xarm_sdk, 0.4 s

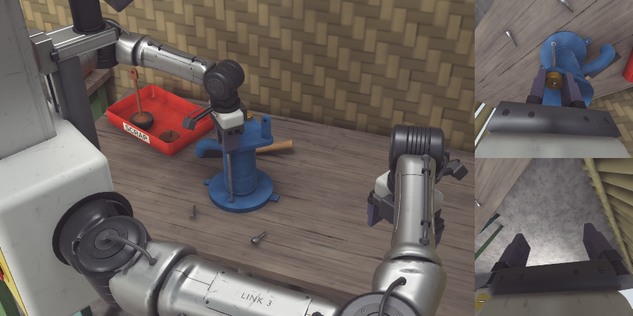R 461 -400 358, 0 0 -100, 0 -100 0, 94. L 510 152 214, 0 0 -100, 26 97 0, 29. Base. Camera -169 -809 1083, 47 63 -62, 79 -62 -4
right.set_servo_cartesian([461.1, -400.4, 357.8, 179.9, 0.0, 0.1])
right.set_gripper_position(850)
left.set_servo_cartesian([510.4, 152.5, 214.4, 179.9, -0.2, 164.9])
left.set_gripper_position(261)
base.move(0.0, 0.0, 0.0)

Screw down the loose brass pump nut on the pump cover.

right.set_servo_cartesian([461.0, -400.6, 357.1, 179.9, 0.0, 0.0])
left.set_servo_cartesian([510.5, 152.7, 214.3, 179.9, -0.2, 128.7])
left.set_gripper_position(397)
base.move(-0.1, 0.0, 0.0)
